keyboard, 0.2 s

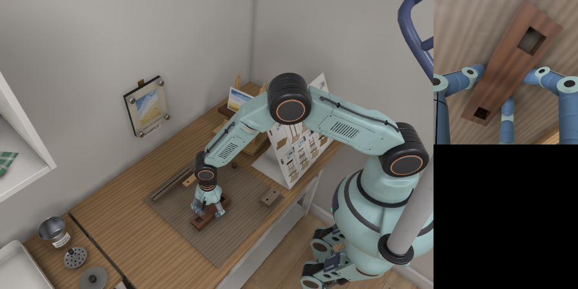R -48 1053 650, 1 100 0, -72 0 69, 49, tips 0 -37 146, 24 18 144, -25 18 145. Base. Camera 1862, -1 73 68, 100 2 0

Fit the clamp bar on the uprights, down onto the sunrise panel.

> x15 index 1 -1 0 middle -1 -2 0
